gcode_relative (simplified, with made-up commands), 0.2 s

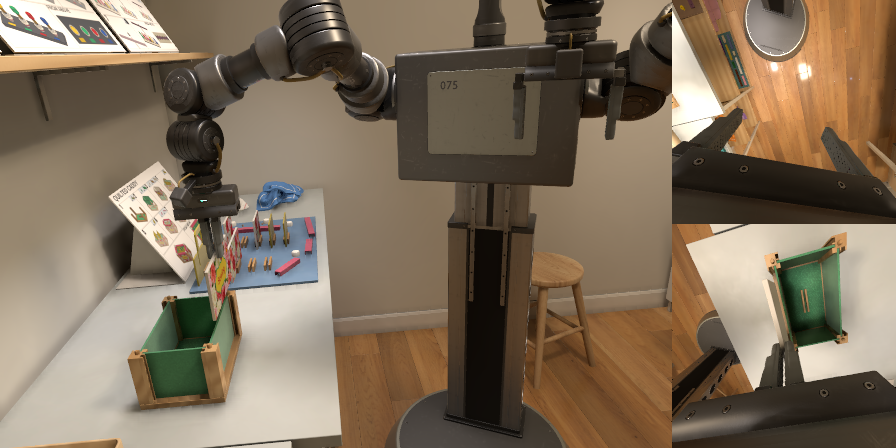R 486 -423 238, 0 0 -100, 45 -89 0, 5. L 356 151 439, 0 0 -100, 0 100 0, 110. Base. Camera 1134 149 576, -84 -41 -34, -41 91 -8

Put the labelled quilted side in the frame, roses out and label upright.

T1 G91 G1 X16.1 Y8.8 Z-8.8 A0.0 B0.0 C0.0 S0.0
